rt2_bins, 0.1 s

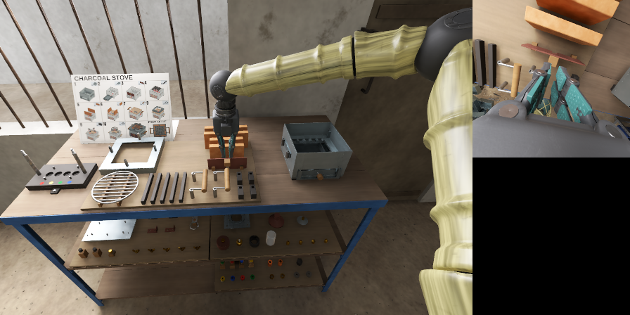R 764 -76 133, 3 -1 -100, -9 -100 0, 13. Base. Head -9 39. Camera 135 -13 618, 76 -12 -64, -15 -99 0

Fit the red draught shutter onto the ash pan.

0 128 128 126 128 128 128 225 128 128 128 128 128
